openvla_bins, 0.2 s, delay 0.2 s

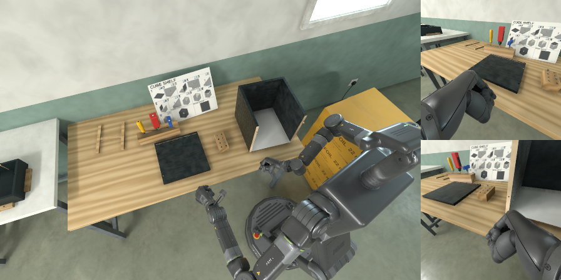R 296 179 1309, -58 61 54, -42 -79 44, 0, tips 21 44 80, 17 47 124, 6 43 75, -10 40 66, -22 39 60. L -18 259 1210, 20 -15 97, 90 42 -13, 0, tips 21 -44 80, 18 -48 125, 6 -43 74, -10 -40 66, -22 -39 60. Base. Camera 2033, -2 -51 -86

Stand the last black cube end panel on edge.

128 128 128 128 128 128 0 128 128 128 128 128 128 128 128 128 128 128 128 128 128 128 128 129 128 128 128 128 0 128 128 128 128 128 128 128 128 128 128 128 128 128 128 128 136 159 121
